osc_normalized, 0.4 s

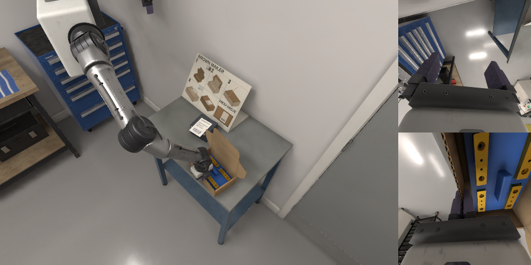R 327 -621 899, 0 0 -100, 98 21 0, 3. L 400 378 1274, 0 0 -100, 0 -100 0, 94. Base. Camera 116 -1109 1949, 23 56 -79, 92 -39 -1

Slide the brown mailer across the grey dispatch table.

[-0.267, 0.250, 0.001, 0.000, -0.006, 0.337, 0.99, 0.000, 0.000, 0.000, 0.000, 0.000, 0.000, -1.00, 0.000, 0.000, 0.000]
